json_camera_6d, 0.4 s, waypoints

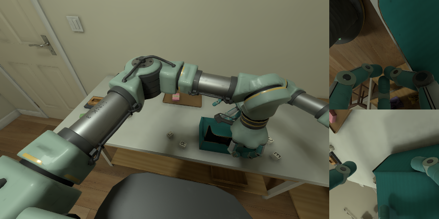R 263 21 637, -68 42 60, 20 90 -40, 91, tips 0 -53 147, 50 22 146, -46 27 147. L 256 144 444, 16 75 64, 21 -66 72, 5, tips 0 8 145, 10 -6 147, -10 -6 147. Base. Camera 1373, 0 -71 -70
{"right": {"position": [0.263, 0.021, 0.637], "rotation": [0.708, 0.146, 0.690, 0.203, 0.895, -0.397], "gripper": 0.091, "thumb": [0.000, -0.053, 0.147], "index": [0.050, 0.022, 0.146], "middle": [-0.046, 0.027, 0.147]}, "left": {"position": [0.256, 0.144, 0.444], "rotation": [-0.965, -0.012, 0.264, 0.206, -0.658, 0.724], "gripper": 0.005, "thumb": [0.000, 0.008, 0.145], "index": [0.010, -0.006, 0.147], "middle": [-0.010, -0.006, 0.147]}, "base": [0.000, 0.000, 0.000]}

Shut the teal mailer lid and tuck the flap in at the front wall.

{"right": {"position": [0.261, 0.024, 0.637], "rotation": [0.714, 0.134, 0.688, 0.217, 0.891, -0.399], "gripper": 0.091, "thumb": [0.000, -0.053, 0.147], "index": [0.043, 0.031, 0.146], "middle": [-0.046, 0.026, 0.147]}, "left": {"position": [0.259, 0.165, 0.478], "rotation": [-0.964, -0.008, 0.266, 0.187, -0.731, 0.656], "gripper": 0.012, "thumb": [0.000, 0.019, 0.149], "index": [0.010, -0.006, 0.147], "middle": [-0.010, -0.006, 0.147]}, "base": [0.000, 0.000, 0.000]}
